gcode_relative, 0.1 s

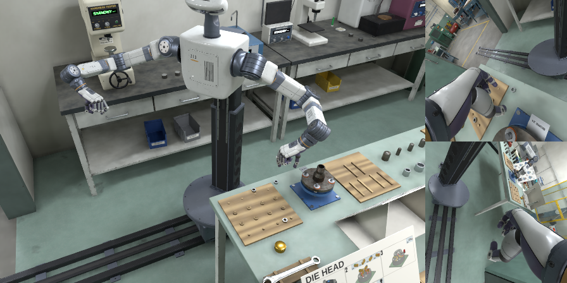R 440 -421 1018, 24 9 -97, -36 93 0, 22, tips 16 21 107, 17 72 108, 7 44 74, -10 40 66, -22 39 60. L 205 477 924, 5 4 -100, -42 91 2, 34, tips 15 -12 124, 15 -78 126, 6 -44 74, -10 -41 66, -21 -39 60. Base. Camera 1307 775 1906, -67 -41 -61, -52 85 -1

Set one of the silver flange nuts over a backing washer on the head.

T1 G91 G1 X0.0 Y0.0 Z0.0 A0.0 B0.0 C0.0 S22.0
T2 G91 G1 X0.4 Y-4.0 Z-6.9 A-0.3 B0.4 C-1.8 S27.9
T2 M100 (thumb) -0.1 4.8 0.0
T2 M100 (middle) 0.0 0.0 -1.1
